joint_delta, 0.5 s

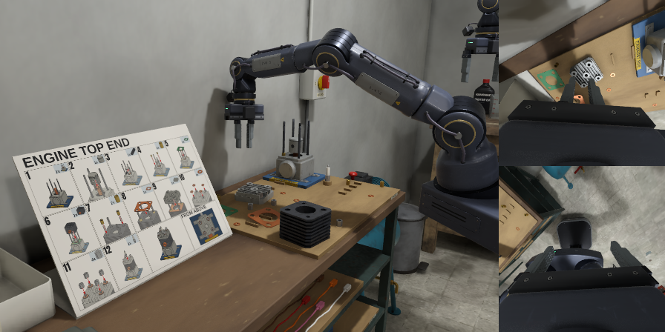R joints -14 5 20 99 -18 88 36, 340 -124 1210, 0 0 -100, 0 -100 0, 110. L joints 46 46 21 45 -39 86 -22, 465 613 1017, -14 5 -99, 12 -99 -7, 24. Torso joints 576. Base. Camera -724 959 1298, 92 -28 -27, -29 -96 0

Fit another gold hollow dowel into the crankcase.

R500500500502500498500500 L542554486551317383089501 T501 B500500500
